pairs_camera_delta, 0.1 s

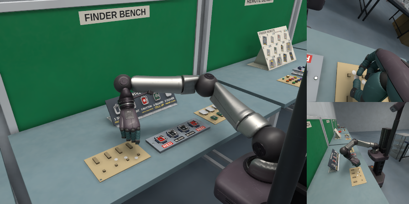R -68 158 947, 6 90 44, 21 42 -88, 1, tips 18 34 106, 18 57 108, 7 44 67, -10 42 60, -21 40 55. Base. Camera 625, -1 -89 -46

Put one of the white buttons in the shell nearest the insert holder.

position x=+59 y=-16 z=+38 rotation rx=+0.5 ry=+8.3 rz=+1.4 grip=-1 thumb thumb_x=-1 thumb_y=+3 thumb_z=-1 index index_x=+0 index_y=-2 index_z=-1 middle middle_x=+0 middle_y=+0 middle_z=+1 ring ring_x=+0 ring_y=+0 ring_z=+0 little little_x=+0 little_y=+0 little_z=+0 | base forward=+0 left=+0 turn_left=+0.0
